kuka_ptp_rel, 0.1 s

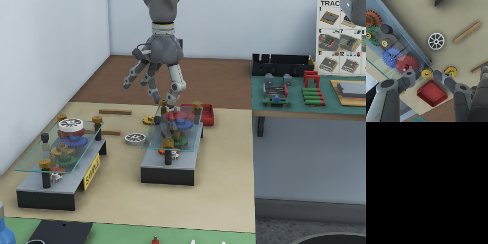R joints -22 57 -18 95 19 38 17, 623 86 117, 0 0 -100, 77 -64 0, 29, tips 0 -27 176, 30 124 158, 0 25 178, -30 121 160. Torso joints 899. Base. Camera 400 1452 603, 11 -92 -37, -99 -13 1

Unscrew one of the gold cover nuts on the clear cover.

PTP_REL {A1 -2.17, A2 0.73, A3 -2.97, A4 0.11, A5 3.87, A6 1.28, A7 9.61}
GRIP(29.4)
